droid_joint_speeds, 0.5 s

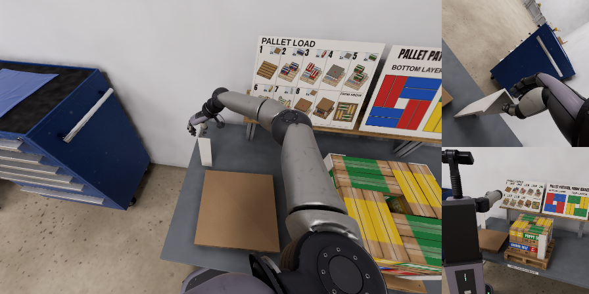R joints 89 34 69 54 -42 -51 -66, 619 -140 220, 0 0 -100, 40 92 0, 24, tips 13 21 105, 17 58 105, 3 58 105, -11 58 102. Torso joints 783. Base. Head -23 53. Camera 120 -31 787, 56 -23 -80, -39 -92 0

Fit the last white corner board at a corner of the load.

[0.00, 0.00, 0.00, -0.01, 0.00, 0.00, -0.01, 0.78, 0.000, 0.012, 0.000, 0.000, -0.008, 0.000, 0.001, -0.011, 0.000, 0.000, -0.011, 0.000, 0.000, 0.000, 0.000, 0.000, 0.00, 0.00]
